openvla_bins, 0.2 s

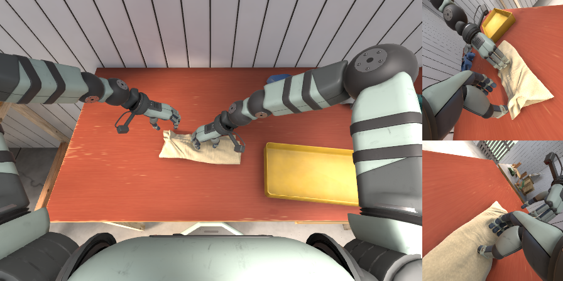R -16 19 701, 0 47 88, -100 0 0, 42, tips 12 12 104, 17 67 105, 3 67 105, -11 67 102. L -150 -47 682, 1 46 89, -99 14 -7, 44, tips 12 -11 105, 18 -68 106, 3 -68 105, -11 -68 102. Base. Head 0 62. Camera 1515, 0 -47 -88

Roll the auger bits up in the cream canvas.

128 130 126 128 128 128 133 128 128 128 128 128 128 128 128 128 128 128 128 128 128 128 128 128 128 140 128 128 128 128 128 128 128 128 128 128 128 128 128 128 128 128 128
